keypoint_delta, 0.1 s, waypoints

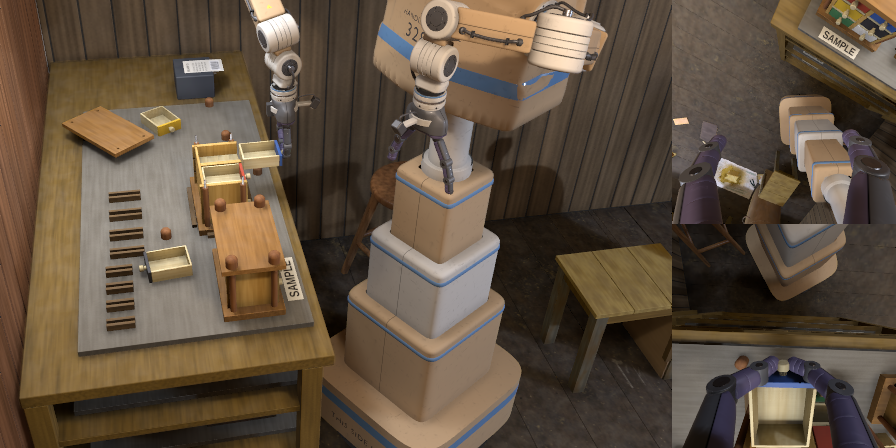R -77 1078 1683, 2 100 -2, 23 -2 -97, 7, tips 0 -13 145, 0 11 146. L 203 883 1328, 0 100 0, -69 0 73, 126, tips 0 75 146, 0 -74 147. Base. Camera 1205, 3 61 79, 100 -4 0

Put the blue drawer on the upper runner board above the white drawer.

R476500492501499499498500512t500521489i500469481 L500500500499500500499500500 B500500500
